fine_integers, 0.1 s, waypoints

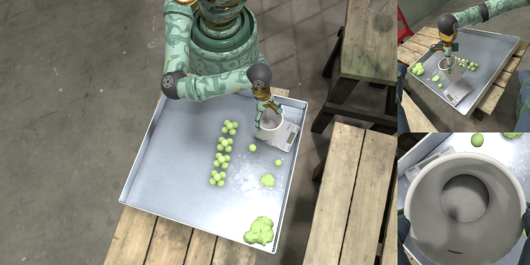R 522 -110 157, 36 6 -93, 18 -98 0, 72, tips 0 -42 97, 0 42 97. L 406 183 411, -1 -96 -28, -94 10 -33, 83, tips 0 50 96, 0 -49 97. Camera 801 -388 982, -39 8 -92, 45 89 -11
52225,-11047,15683,-30442,-2714,-5825,7232,0,-4153,9709,0,4169,9711,40562,18250,41065,11845,-17108,12731,8320,0,4966,9636,0,-4936,9670

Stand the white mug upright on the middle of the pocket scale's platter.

52231,-7512,13549,-30294,-3286,-5766,5803,0,-618,9388,0,-970,8612,40536,18204,41087,11841,-17113,12736,8320,0,4966,9636,0,-4936,9669
